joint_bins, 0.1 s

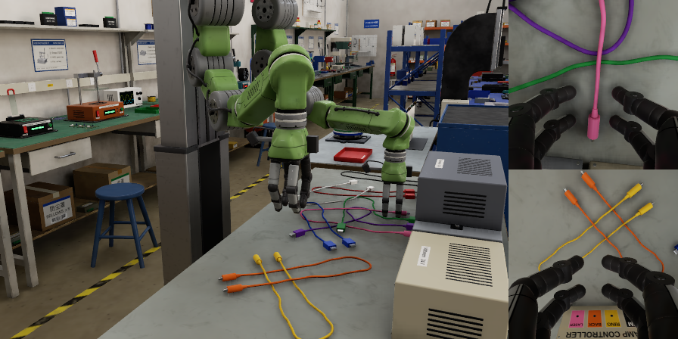R joints 41 -22 65 73 69 -158 -63, 360 -441 190, 0 0 -100, 0 100 0, 18, tips 19 -17 146, 18 17 147, -18 17 147, -18 -17 146. L joints -14 -6 43 51 34 -107 -35, 487 94 15, 0 0 -100, -12 99 0, 38, tips 19 27 146, 18 -26 147, -18 -28 147, -18 27 147. Torso joints 807. Base. Camera 653 -1273 487, -39 88 -25, 92 40 -2

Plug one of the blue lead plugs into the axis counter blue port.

128 128 128 128 128 128 128 37 128 128 128 128 128 128 128 128 128 128 128 128 128 125 134 130 131 121 131 74 128 128 128 128 128 128 128 129 128 128 128 128 128 128 128 128
